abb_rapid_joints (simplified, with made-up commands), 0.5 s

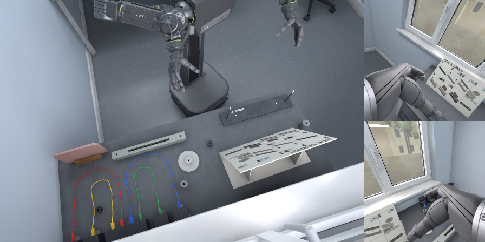R joints 38 126 -11 135 76 -63 132, 415 -390 459, 72 20 -66, 31 -95 6, 81, tips 13 -10 103, 18 89 104, 3 90 105, -11 90 102, -24 88 86. L joints 102 60 -81 135 61 -66 140, 479 94 376, 32 -78 -53, -85 -49 21, 81, tips 13 10 103, 18 -89 104, 3 -89 105, -11 -90 102, -24 -88 86. Torso joints 684. Base. Camera 769 -645 1135, -33 18 -92, 61 79 -6
T_ROB_R: MoveAbsJ [38.0,125.7,-11.1,135.5,75.6,-63.1,131.8], v10, fine, tool0;
T_ROB_R: g_MoveTo 80.6;
T_ROB_R: Set_thumb [12.5,-10.3,103.3];
T_ROB_R: Set_index [17.8,89.0,104.3];
T_ROB_R: Set_middle [3.3,89.6,105.3];
T_ROB_R: Set_ring [-10.6,89.9,102.2];
T_ROB_R: Set_little [-23.6,87.8,85.8];
T_ROB_L: MoveAbsJ [102.3,60.3,-81.5,135.3,60.8,-66.0,139.7], v10, fine, tool0;
T_ROB_L: g_MoveTo 80.6;
T_ROB_L: Set_thumb [12.6,10.3,103.3];
T_ROB_L: Set_index [17.8,-89.0,104.3];
T_ROB_L: Set_middle [3.3,-89.5,105.3];
T_ROB_L: Set_ring [-10.6,-90.1,102.1];
T_ROB_L: Set_little [-23.7,-87.9,85.8];
Set_torso [683.8];
Set_base [0.0,0.0,0.0];

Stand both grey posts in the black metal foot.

T_ROB_R: MoveAbsJ [38.3,125.3,-12.4,136.6,74.0,-62.9,133.0], v150, fine, tool0;
T_ROB_L: MoveAbsJ [101.4,60.7,-82.0,136.0,59.3,-65.6,140.3], v150, fine, tool0;
Set_torso [631.1];
